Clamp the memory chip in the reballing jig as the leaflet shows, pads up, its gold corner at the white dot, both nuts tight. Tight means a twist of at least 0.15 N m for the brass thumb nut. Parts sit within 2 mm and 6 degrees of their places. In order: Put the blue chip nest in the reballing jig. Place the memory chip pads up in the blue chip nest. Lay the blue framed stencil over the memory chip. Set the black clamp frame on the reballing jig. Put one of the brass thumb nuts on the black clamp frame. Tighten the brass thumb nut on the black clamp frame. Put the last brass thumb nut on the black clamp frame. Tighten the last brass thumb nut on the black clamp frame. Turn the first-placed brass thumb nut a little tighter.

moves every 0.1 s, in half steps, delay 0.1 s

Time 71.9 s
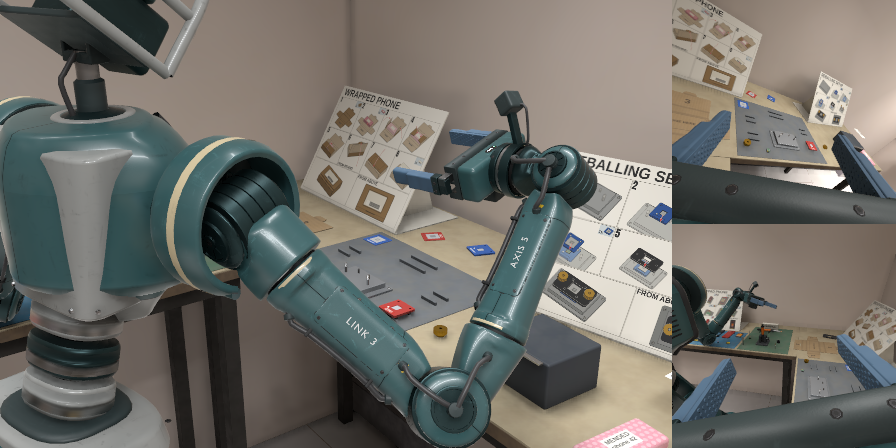C521 R527571505434507575571474565110e526622429 L418595606598514517520469407110e349641547

hold
R500496500 L500496500
R500482500e500482500 L500484500e500482500
R500466500e499466498 L500466500e500466497
R500456500e500456500 L500454500e498456501
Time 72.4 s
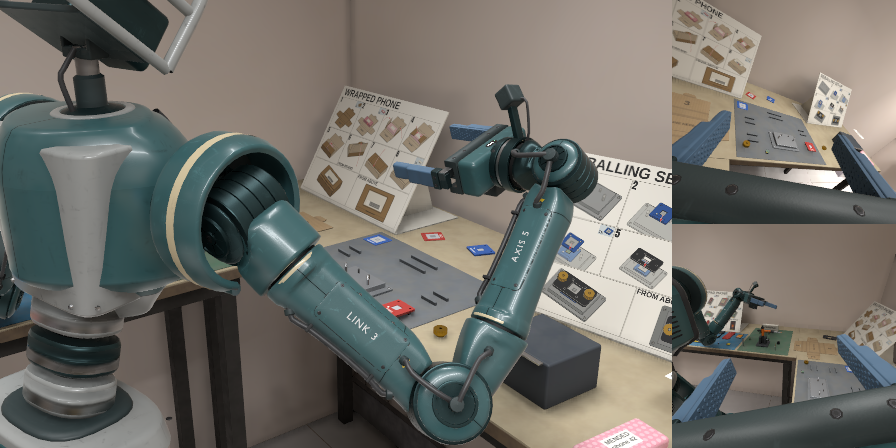C521 R527568505434507575571474565110e527620429 L418592606598514517520469407110e349640547

R500450500e506452501 L500448500e498454507
R500450500e504454502 L500452500e499456506
R500458500e500458500 L500458500e500460500
R500460500e500460500 L500460500e500460500
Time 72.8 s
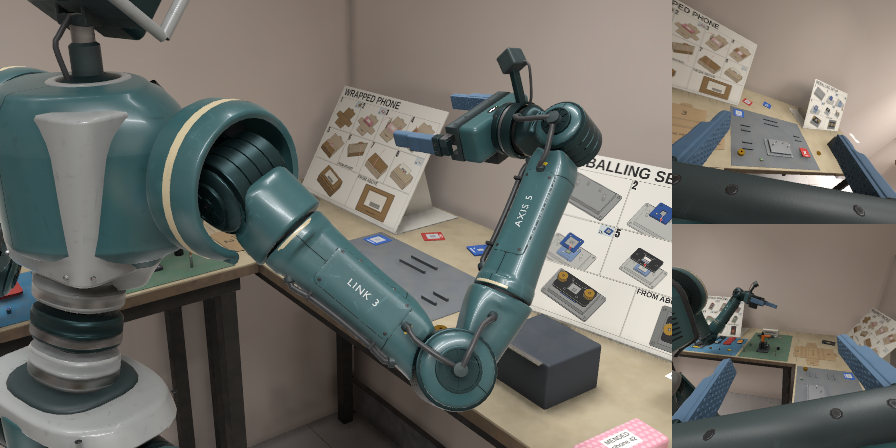C521 R527556505434507575571474566110e527608429 L417580606598514517520469407110e348627548

R500462500e500462500 L500462500e502462499
R500464500e497464500 L500464500e502462496
R500474500e492470499 L500474500e504466489
Le503482490
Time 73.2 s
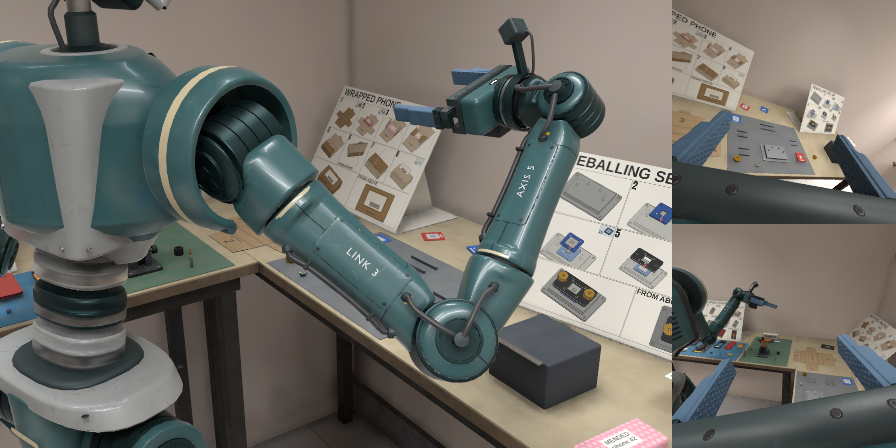C521 R527548505434507575571474565110e527600429 L417573606598514517520469407110e349619547

hold
hold
hold
hold
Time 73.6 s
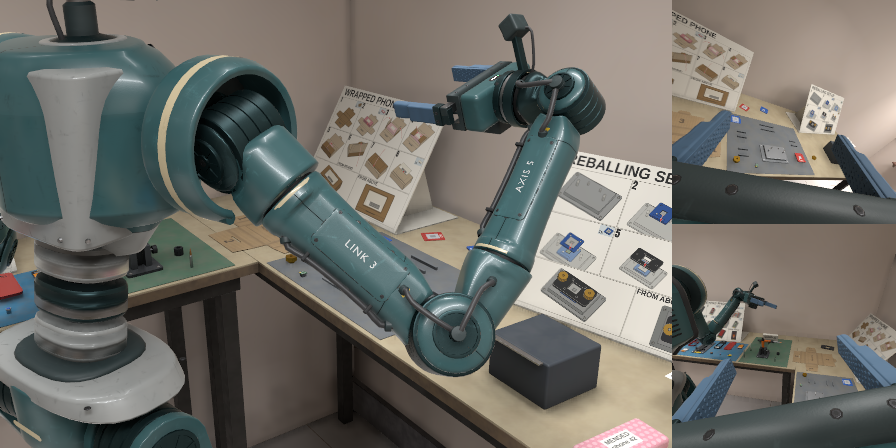C521 R527549505434507575571474565110e526599429 L418573606598514517520468407110e349619547

R497522515493504498460 L495500507502498509460
R494548535487510493460 L491502517501494517460
R491568550480514490460 L484506525501492524460
R489582557476516489467 L482508529501492530460
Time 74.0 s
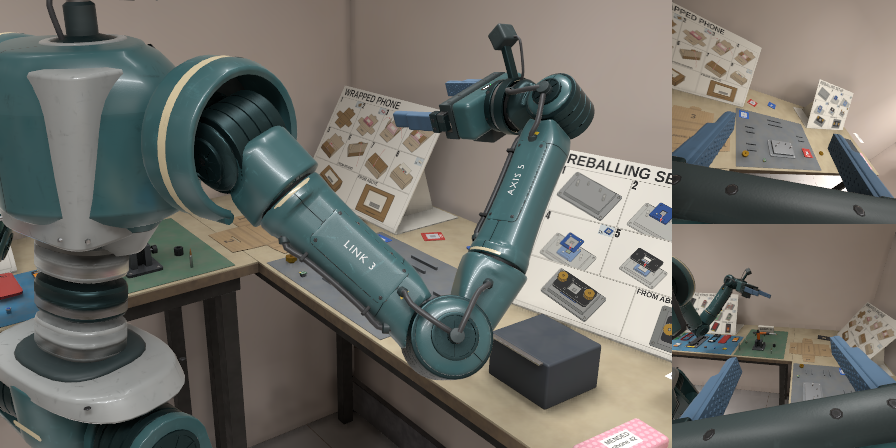C521 R526558512439517578574477563088e525600427 L416573609595525520527472408092e344615551

R491588560473516488500 L481508530500490533468
R491590560471518489500 L481506530500490533500
R491590560471518489500 L481506530498490532500
R491592560471518489500 L479508532498490532500
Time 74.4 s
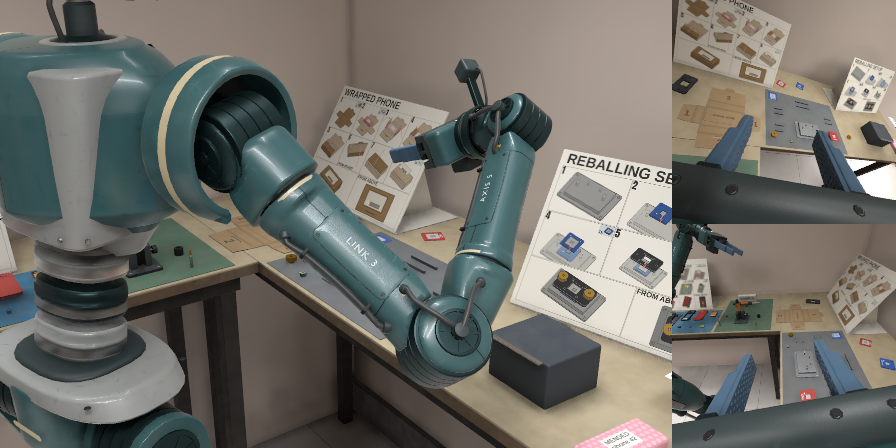C521 R524577525451538579580483558064e525599426 L411575616584548527540480410060e336604560

R491590560473520491500e506502518 L478508530498490532500
R492590557473520491500e506506531 L479506529496490531500
R490590556471518492500e508508539 L478506530495490532500
R492590557471518492500e507512551 L477506529495492532500
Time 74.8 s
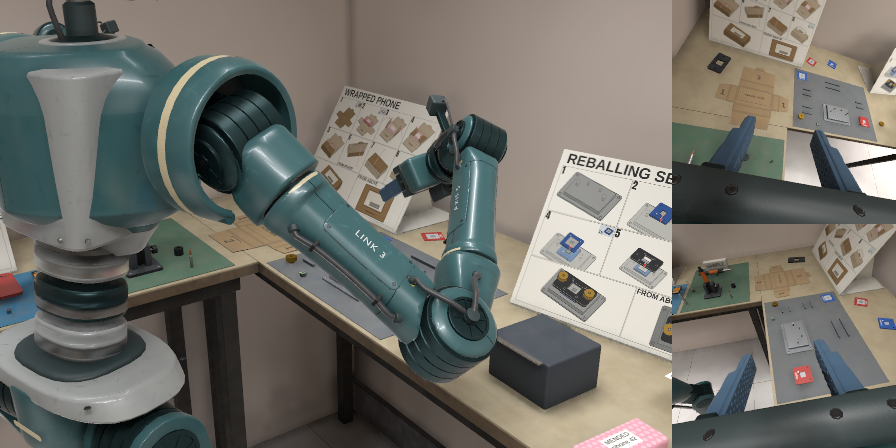C521 R522594537463554576586488550064e526600430 L407576622569565530549488414060e331594566

R492588557472518494500e501516560 L477506529493492531500
R490588556471520495500e496520566 L478506527493490531500
R489588557469520496500 L480504523493490526500
R489586554472518497500 L484502518493494521500
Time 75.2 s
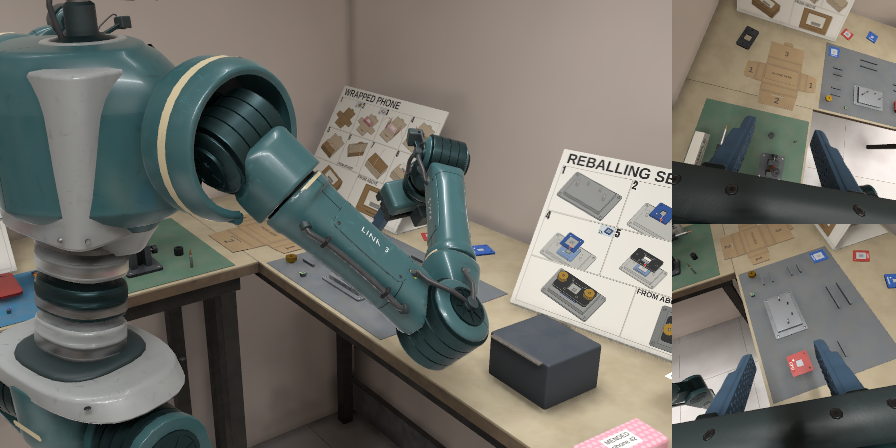C521 R520614550476571566592495539064e527604442 L402577628550581531557497418060e327578573

R492570545478514497500 L487502513495496514500
R493552533482512496500 L493500508497496510500
R494536522488508497500 L497500502
R498524514492506499500
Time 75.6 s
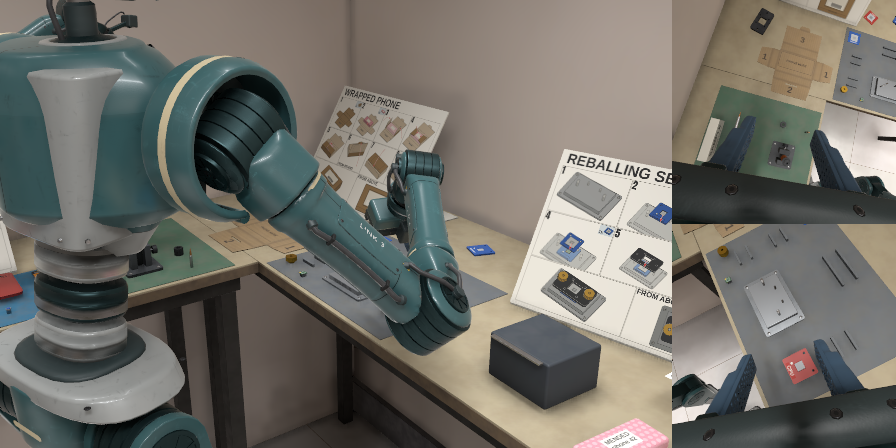C521 R518629560483582555595499530064e524607458 L400578631540587530560500420060e325566576

R499512508 L500500500
hold
hold
hold
B503501499
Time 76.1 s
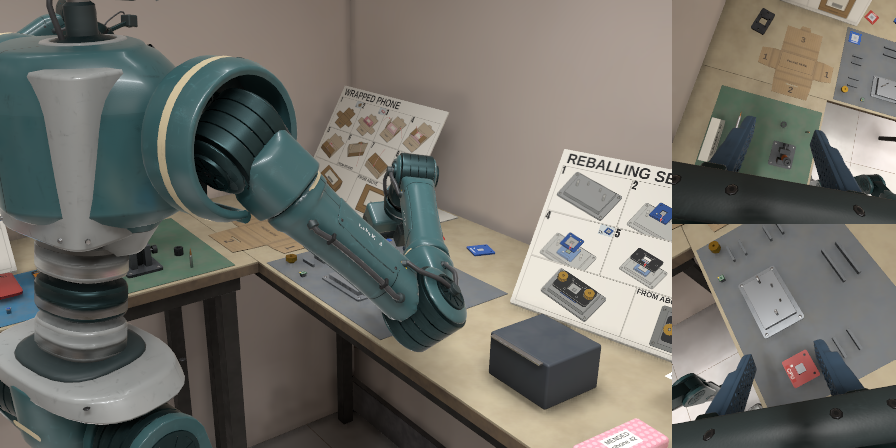C521 R517630561484583554596500529064e523607459 L400578631540587530560500420060e325566576

B513504497
B526507493
B538511490
B548514487
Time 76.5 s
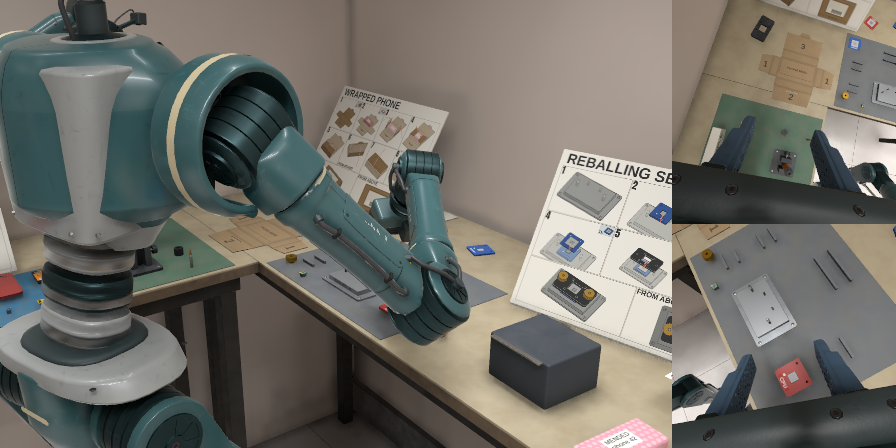C521 R522630567485583554596499527064e526607463 L405577638541586529558500419060e328566582

B554515485
B557515484
R502500499 B556515485
B552515486
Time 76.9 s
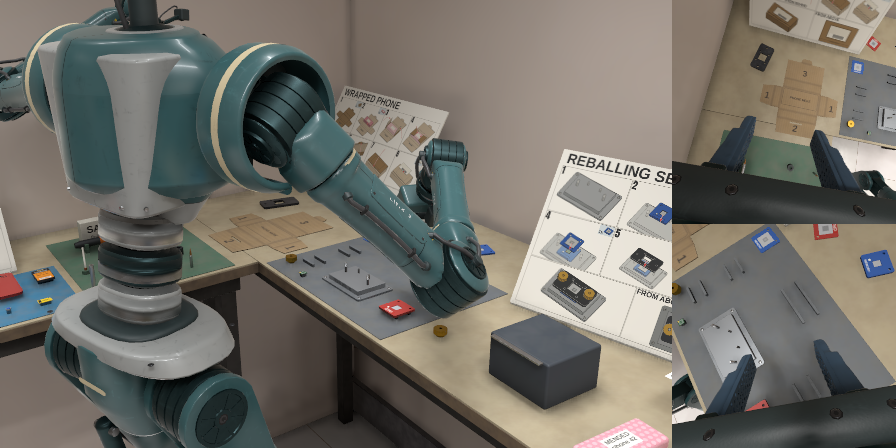C521 R536630585488583555597500523064e534607481 L423578662542587527555500416060e342566608

B545513488
B535510491
B522506494
B509502497
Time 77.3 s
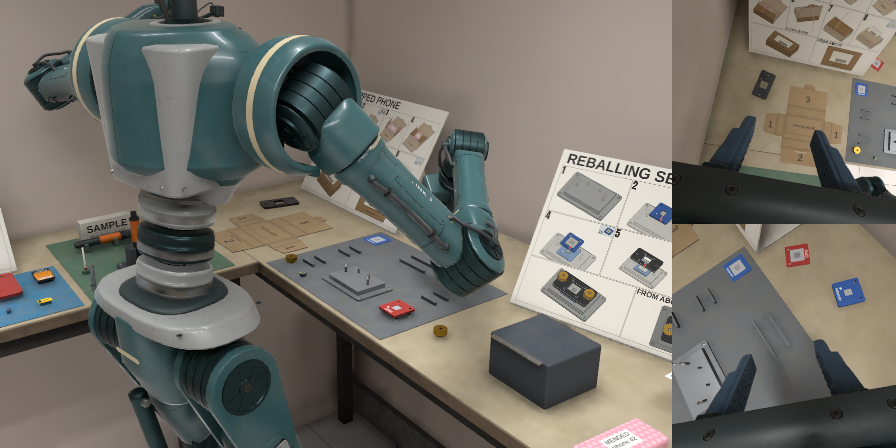C521 R548630600489583555598500519064e544607497 L437578681543587525552500414060e357566632

hold
hold
hold
hold
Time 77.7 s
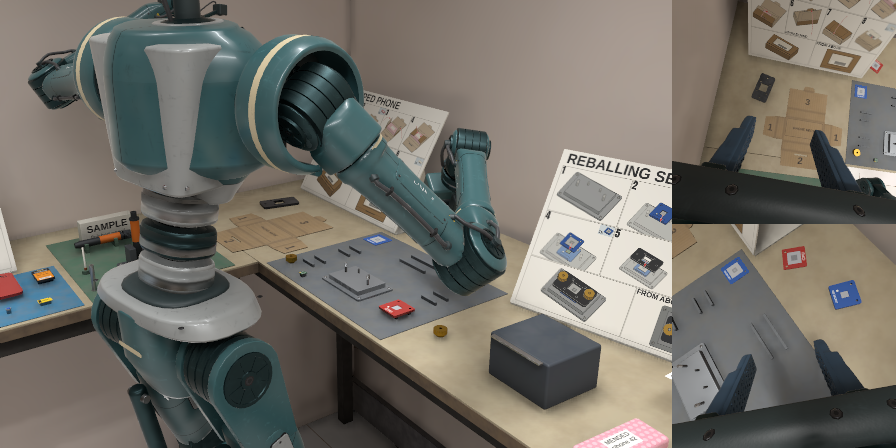C521 R548630599490583555598500519064e544607497 L437577680543587526552500414060e357566632

hold
hold
R517512520
R536526543
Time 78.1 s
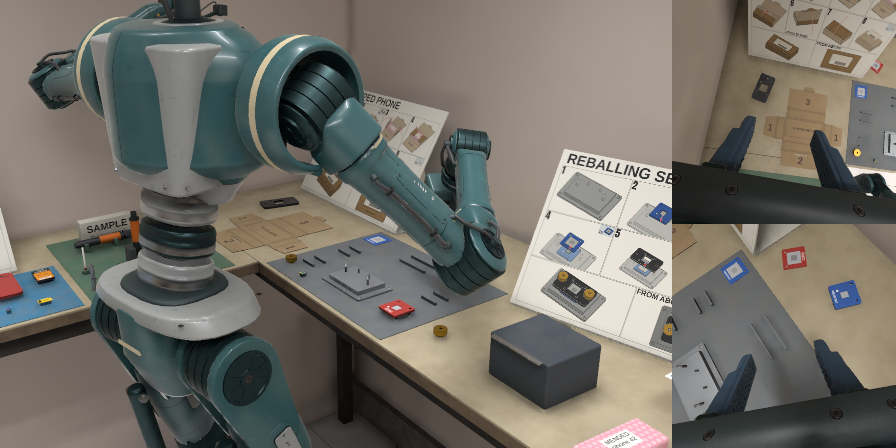C521 R549631601490583555598500519064e544607499 L437578680543587526552500414060e357566632

R547532560
R552536566
R556538568
R558538569501500499500
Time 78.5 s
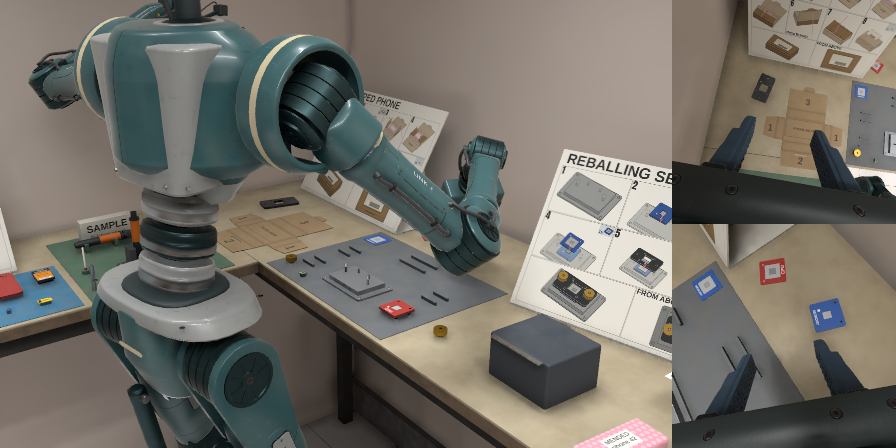C521 R560639615489583554598500520064e544604513 L437578680543587526552500414060e357566633

R555536566
R550534561501500499500
R537526545
R525516529
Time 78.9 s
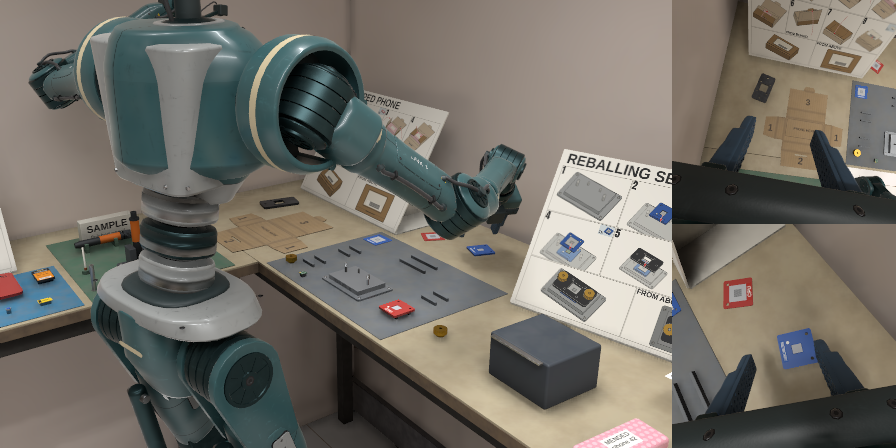C521 R571646628488583555598500521064e543596531 L437578680543587526552500414060e357566633

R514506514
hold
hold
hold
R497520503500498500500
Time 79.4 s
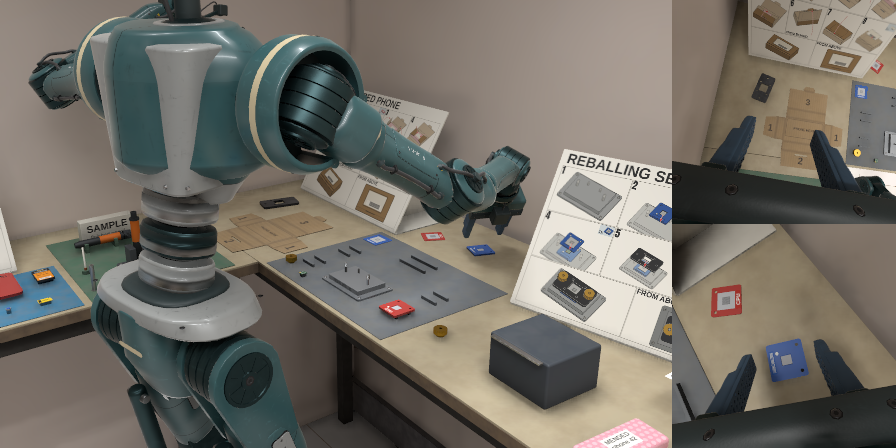C521 R572647630489583555598500520064e542594534 L437578680543587526552500414060e357566633

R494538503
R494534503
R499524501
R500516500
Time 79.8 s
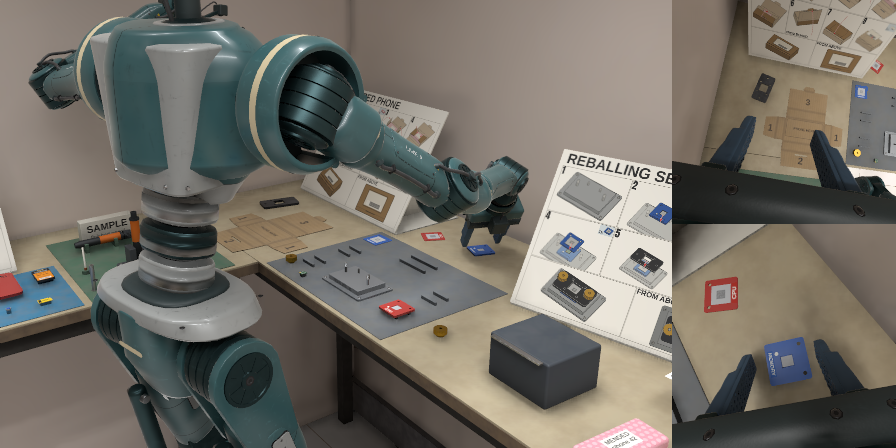C521 R571653631488583555598500522064e540594536 L437578680543587526552500414060e357566633

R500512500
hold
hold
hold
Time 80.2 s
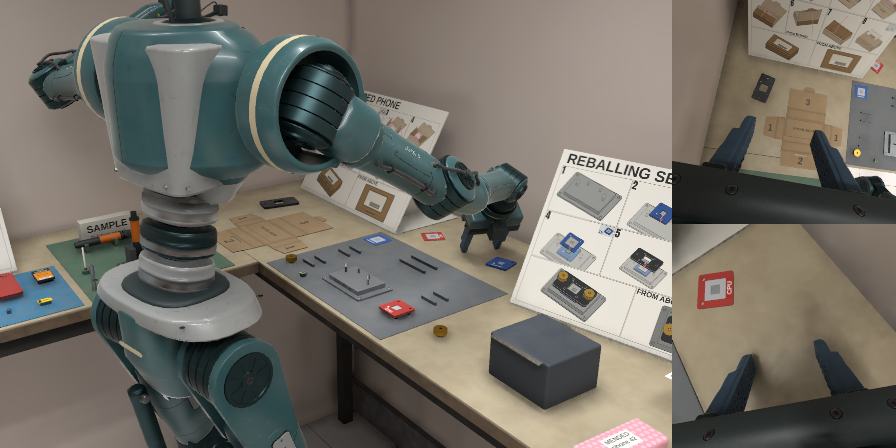C521 R571656631488583555598500522064e539594538 L437578680543587526552500414060e357566633

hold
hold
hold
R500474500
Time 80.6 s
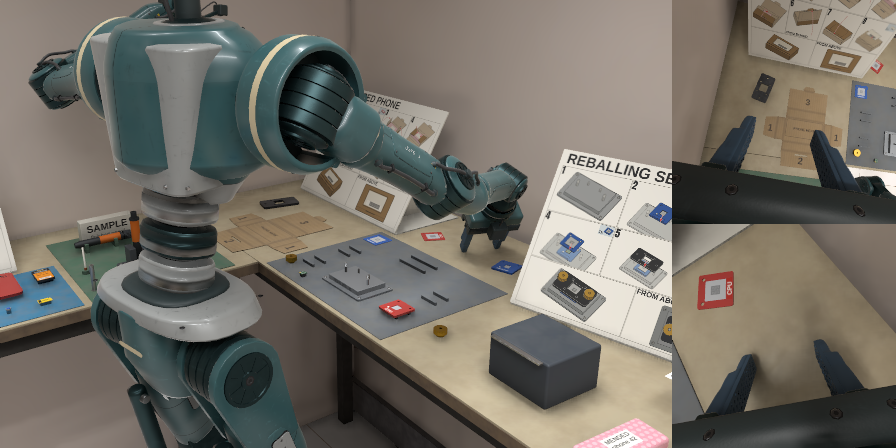C521 R571655631488583555598500521064e539594538 L437578680543587526552500414060e357566633

R500450500
R500448500
R499458501
R500476503
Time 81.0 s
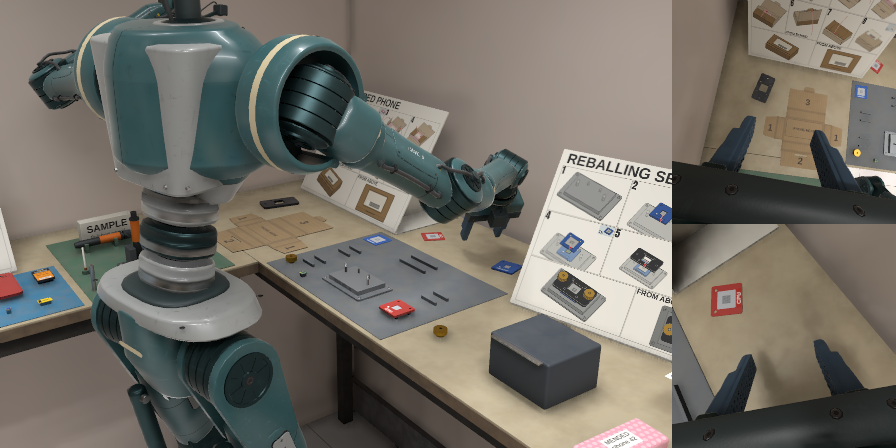C521 R571646631488583555598500521064e543594534 L437578680543587526552500414060e357566633

R500492500
hold
hold
R496496487500512500500e498524474
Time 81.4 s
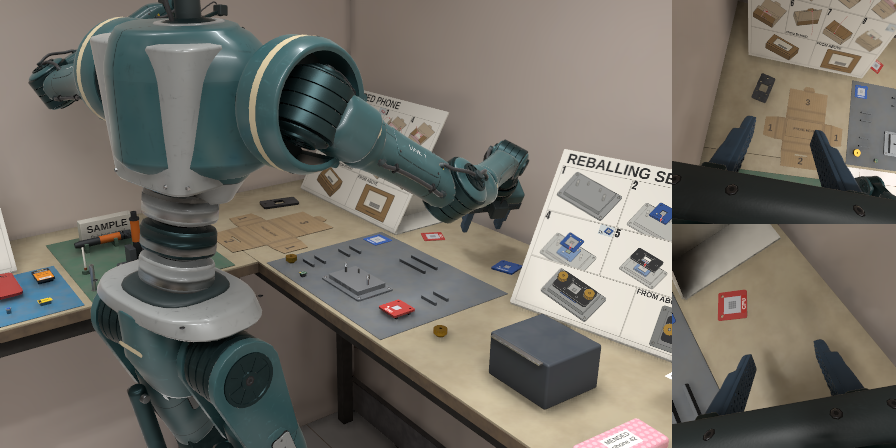C521 R571644631488583555598500521064e543594534 L437578680543587526552500414060e357566633

R494490473500526500500e500540448
R492484463501532499500e501540438
R490482460500534500500e501534441
R492486457500538500500e498530446
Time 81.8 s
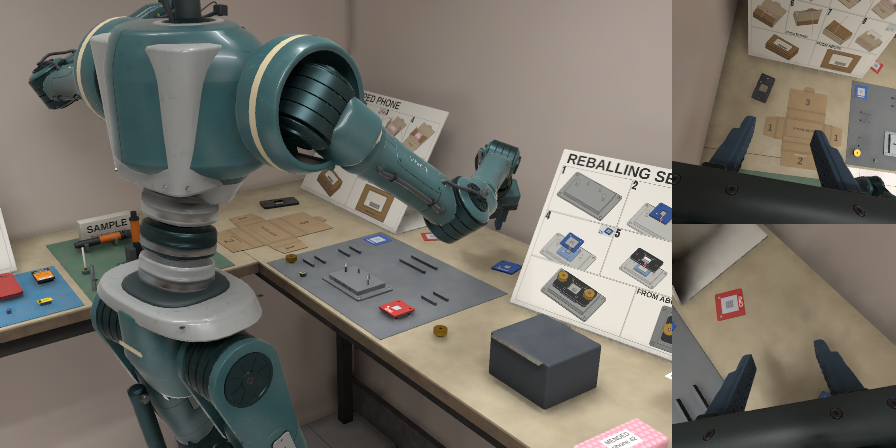C521 R570641624500582557600499502064e543602521 L437578680543587526552500414060e357566633

R495490457499538499500e494528453
R501494455500536500500
R505500453499536501500
R515508455499538501500
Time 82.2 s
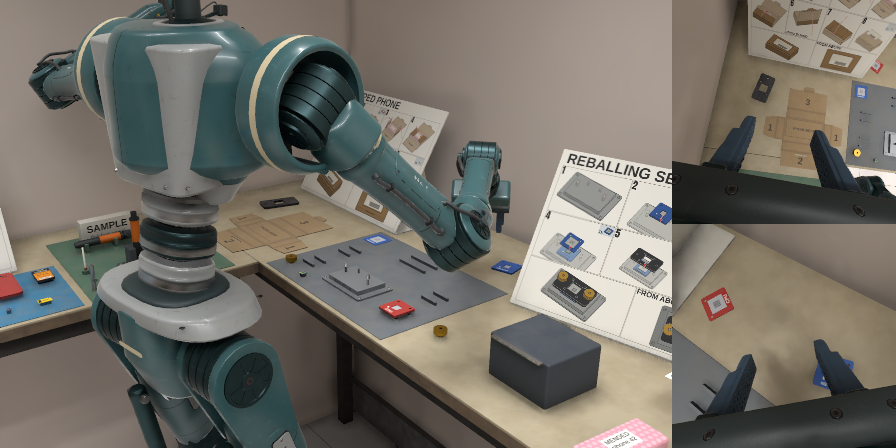C521 R570639614516582554596499473064e541608511 L437578680543587526552500414060e357566633

R522518462499538499500
R530526471499536499500
R534528478500536500500e502498493
R531526484500530500500e514488495
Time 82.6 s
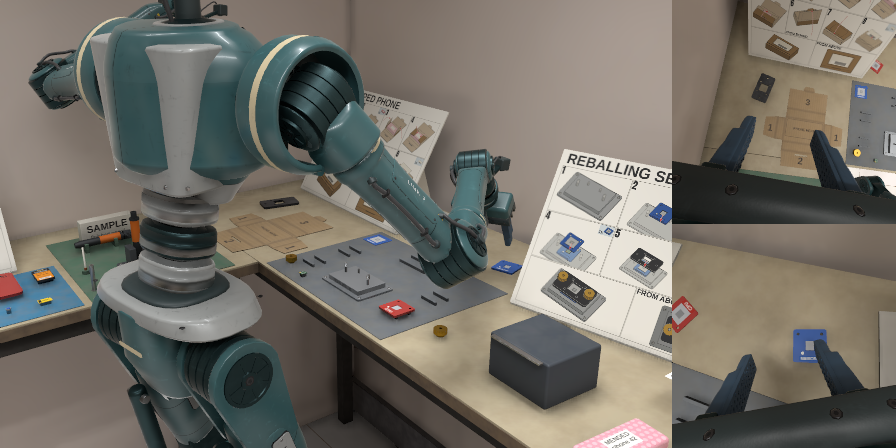C521 R575644607530583547584500446064e540610508 L437578680543587526552500414060e357566633

R524518488499522499500e514488497
R511510495500512500500e508492500
hold
hold
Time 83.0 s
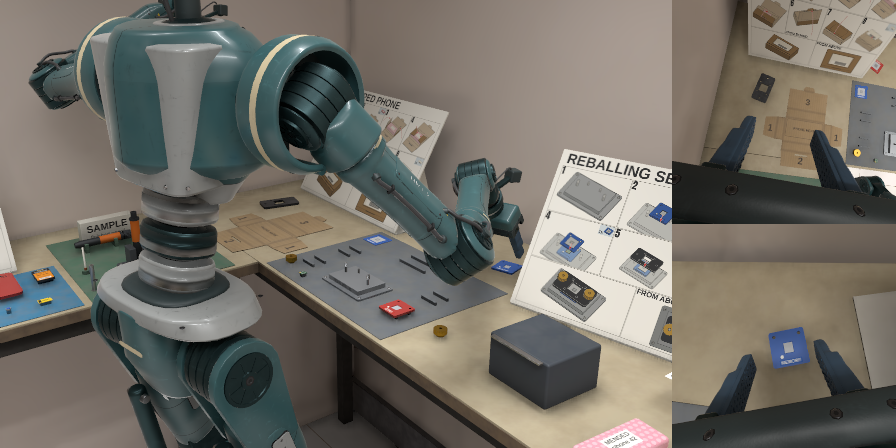C521 R579647605537583543576500435064e542608507 L437578680543587526552500414060e357566633

hold
R501516499491500505500e510490510
R503534497486502511500e516480523
R503534497488502511500
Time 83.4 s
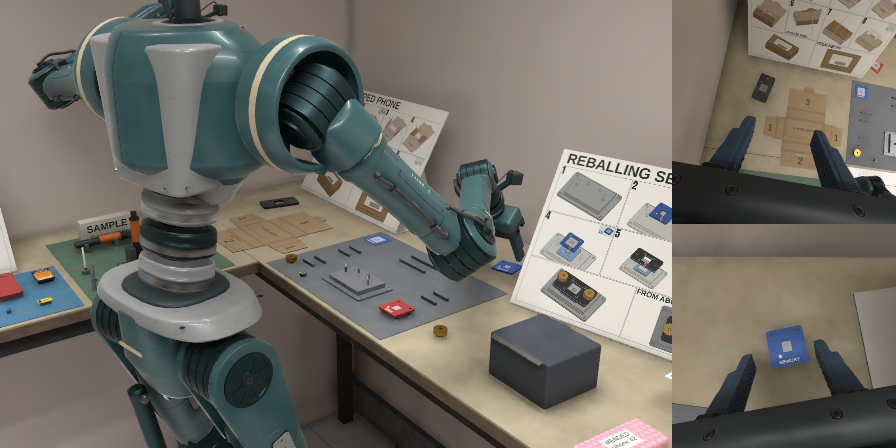C521 R580651605533586538576499435064e544606510 L437578680543587526552500414060e357566633

R500526497491500508500
R499520499
R500516500
hold
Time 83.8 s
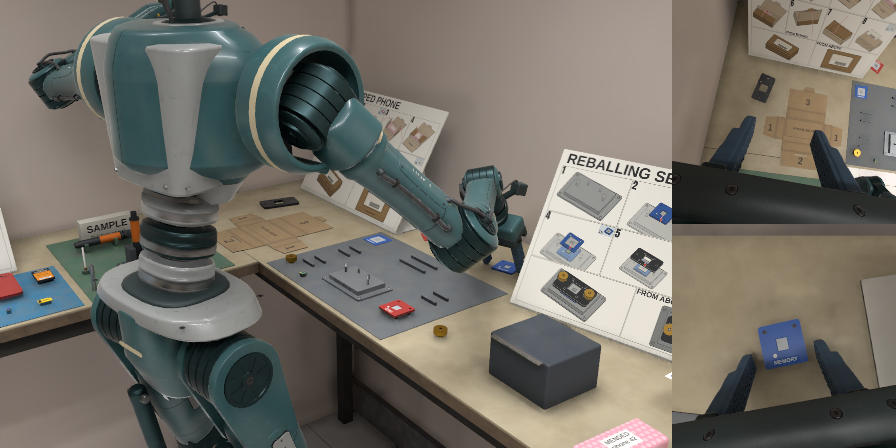C521 R580655604530589534576500435064e544605512 L437578680543587526552500414060e357566633

hold
hold
R500502500491500508500
R501504499486500514500
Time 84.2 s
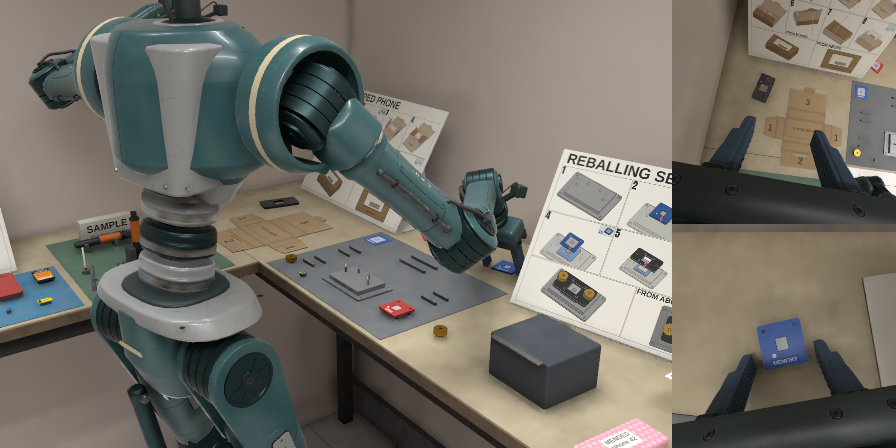C521 R580656604529590533576500435064e543605512 L437578680543587526552500414060e357566633

R500502500488500511500
R499502499491500505500
hold
hold
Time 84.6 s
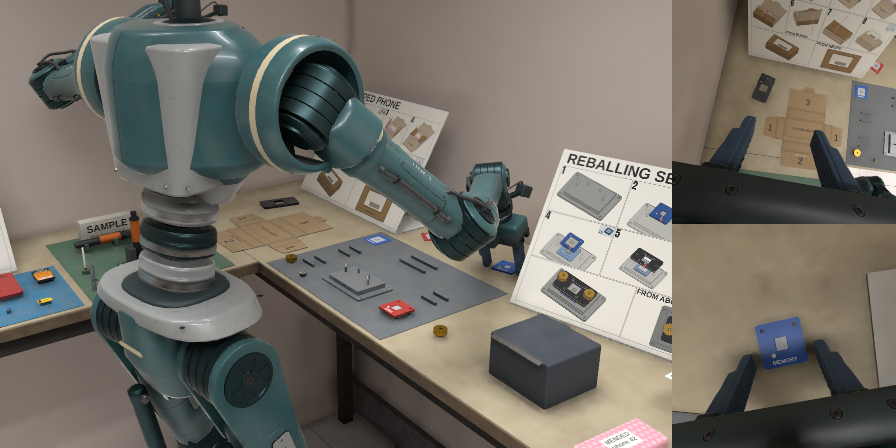C521 R580656604523594526576499435064e544603517 L437578680543587526552500414060e357566633

R500500500500500500479
hold
hold
R501500499
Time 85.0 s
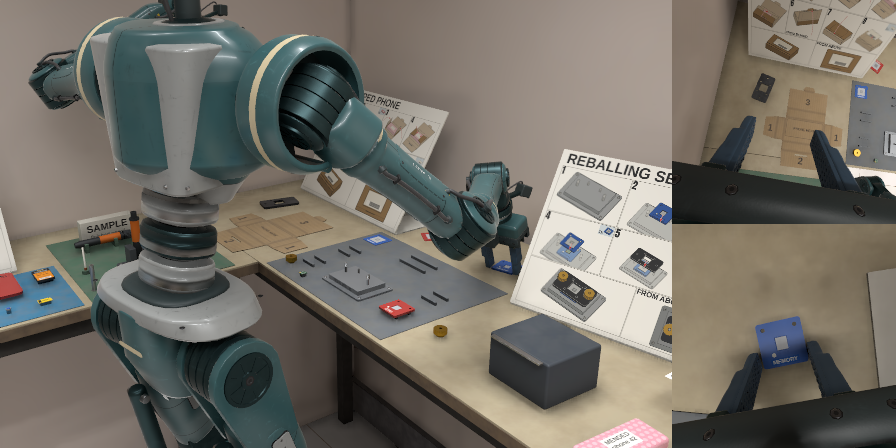C521 R580656604523594526576500435048e544603517 L437578680543587526552500414060e357566633

hold
hold
R500496500500500500494
R493470498
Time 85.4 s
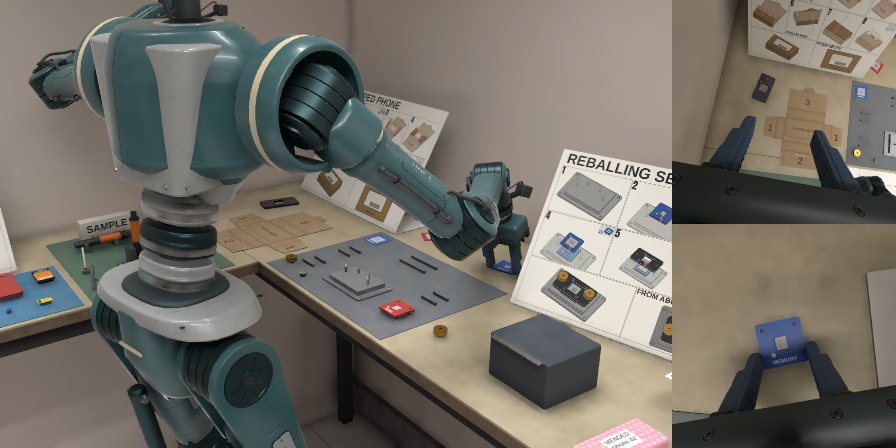C521 R580656604523594526576499435048e544603517 L437578680543587526552500414060e357566633

R482444498500502500500
R458446493500506500500
R434460489500508500500
R423476486500508500500
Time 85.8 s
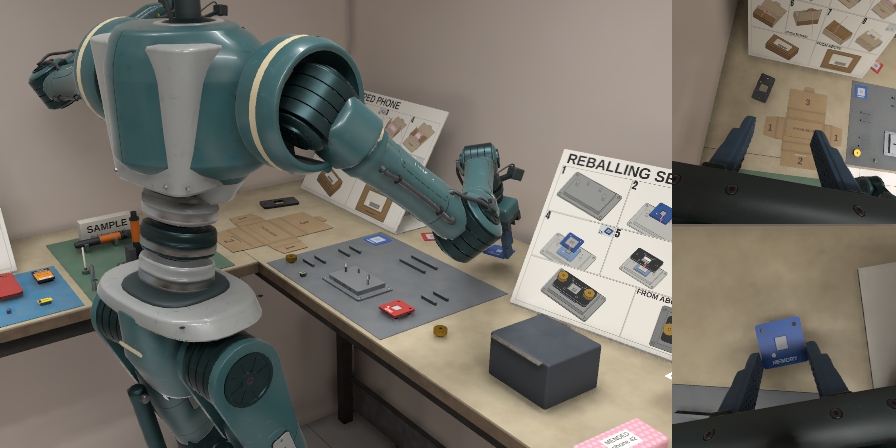C521 R573646603524594526574500433048e546602515 L437578680543587526552500414060e357566633

R420484483499508501500e498508483
R417490483499508501500e502502487
R417490483499508501500e504498490
R417492483499508501500e507494496
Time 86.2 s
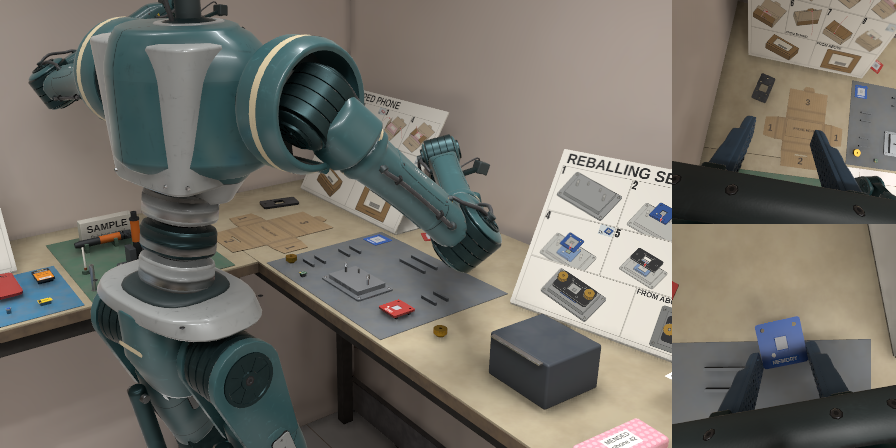C521 R552642598525594524569500428048e545604510 L437578680543587526552500414060e357566633

R418492484500508500500e514484503
R418492484500508500500e520476512
R418492484499508501500e519472520
R418492481499508501500e515472527
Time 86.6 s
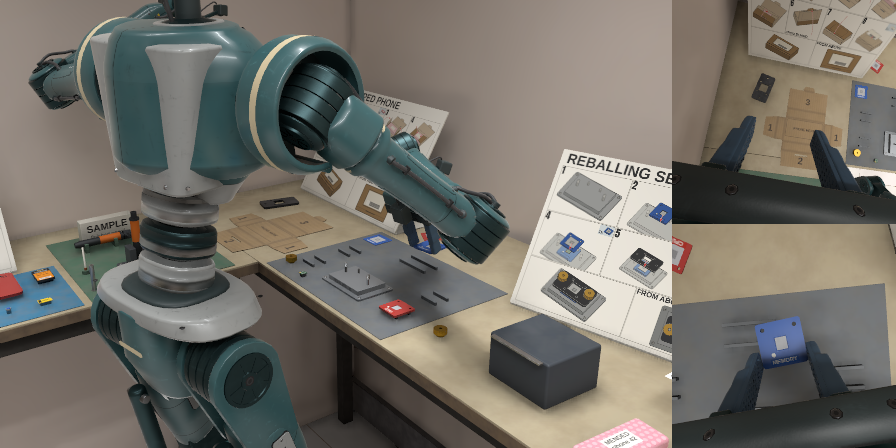C521 R534641594527594522565500424048e548600512 L437578680543587526552500414060e357566633

R417492483499508501500e510470537
R418492484499508501500e506470544
R418492484500510500500e502468551
R417496483500510500500e494470558
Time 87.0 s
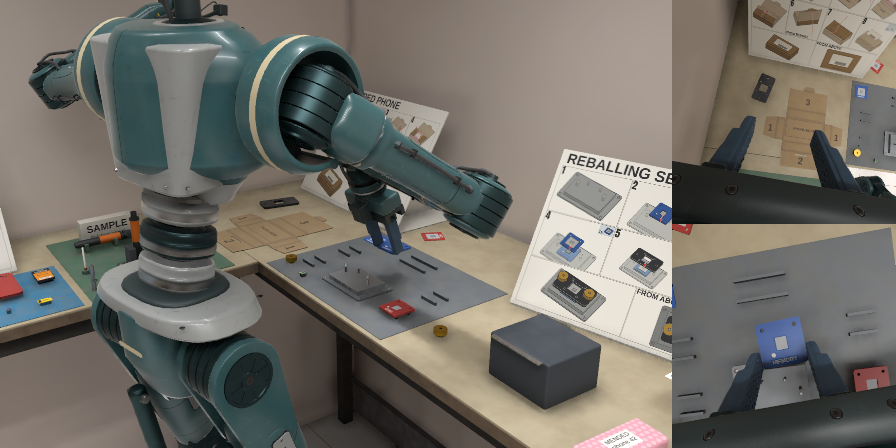C521 R518639591528594521560500420048e550595519 L437578680543587526552500414060e357566633

R421504484499508501500e487472559
R441518487499506501500e486484544
R463530494500504500500e485502522
R483522497e490508507
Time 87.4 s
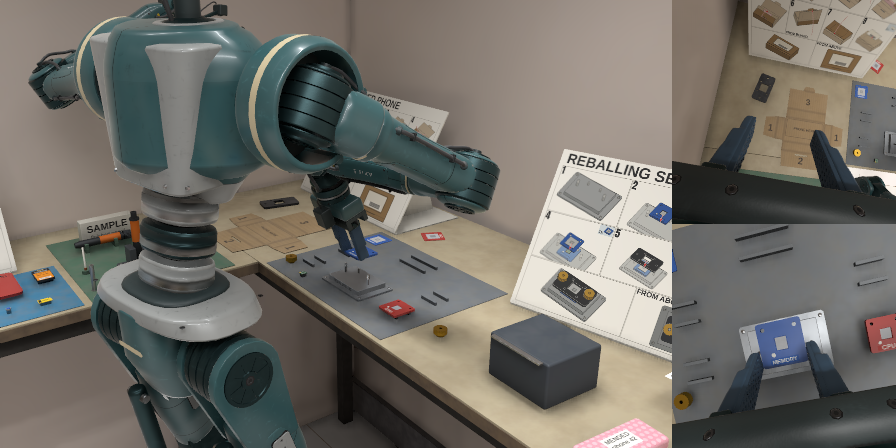C521 R502643587529594519555499417048e547590531 L437578680543587526552500414060e357566633

hold
hold
R500500500
R499504499
R499516496
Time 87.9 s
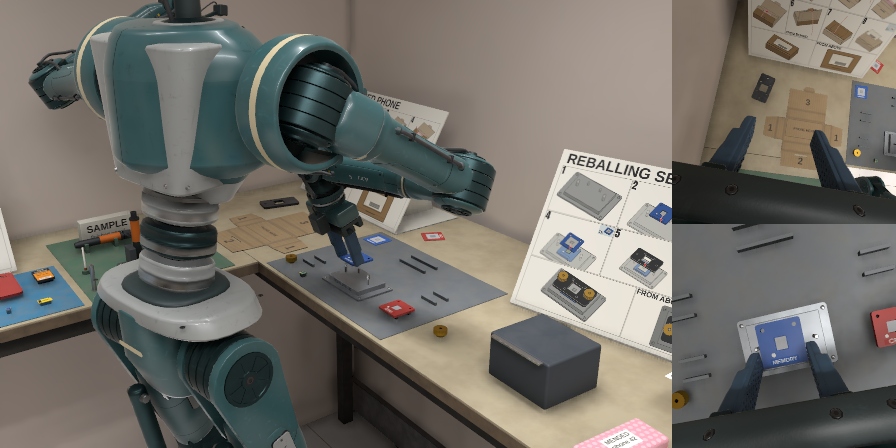C521 R502644587529594519555500417048e547591531 L437578680543587526552500414060e357566633

R500528494501498499500
R502526496
R500518497
hold
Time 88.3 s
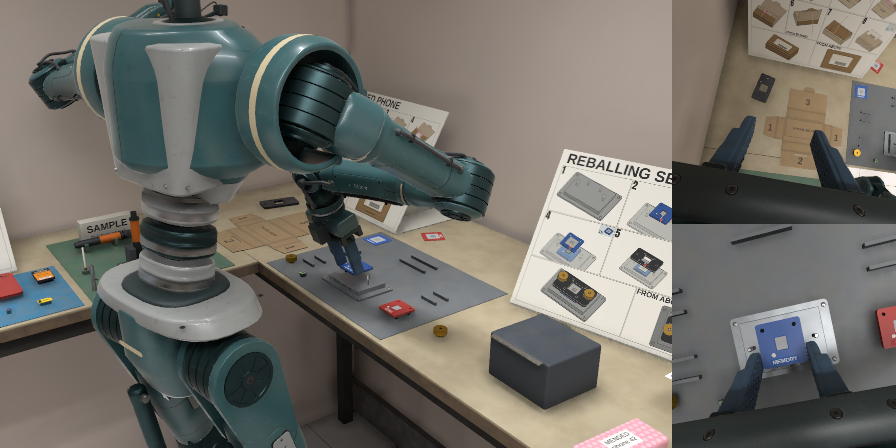C521 R502648586529594520556500417048e546592530 L437578680543587526552500414060e357566633

R500502500
R500500500
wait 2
R500504500
R500510500
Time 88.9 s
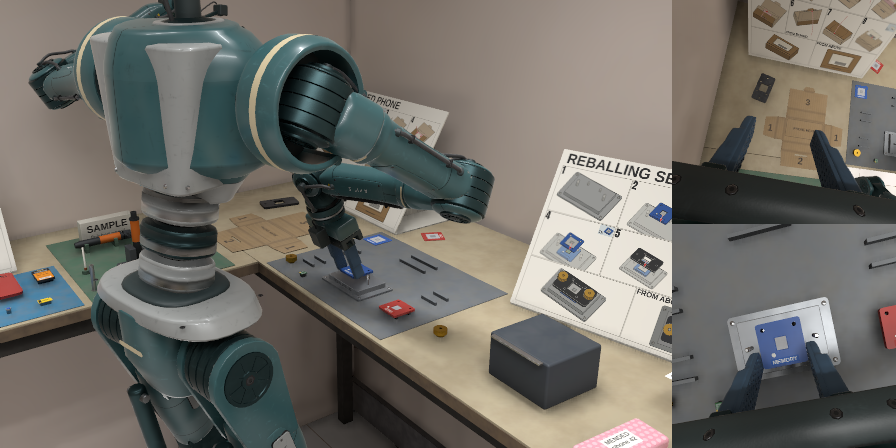C521 R501650586529594520556500417048e546593529 L437578680543587526552500414060e357566633

R501512499
R500510500
R500510500
R500512500
